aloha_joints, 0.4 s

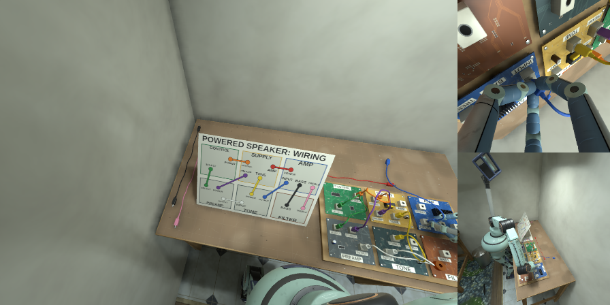R joints 68 61 79 47 65 -141, 327 -444 63, 48 43 -76, 57 50 65, 3, tips 0 -5 143, 11 4 145, -11 5 145. Torso joints 316. Base. Camera 36 224 754, 53 11 -84, 20 -98 0
[1.187, 1.066, 1.378, 0.822, 1.134, -2.458, 0.02, 0.000, -0.005, 0.143, 0.011, 0.004, 0.145, -0.011, 0.005, 0.145, 0.316, 0.000, 0.000, 0.000]

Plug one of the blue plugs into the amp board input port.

[1.182, 1.084, 1.368, 0.824, 1.119, -2.451, 0.08, 0.000, -0.002, 0.142, -0.020, -0.004, 0.124, 0.019, -0.003, 0.124, 0.316, 0.000, 0.000, 0.000]
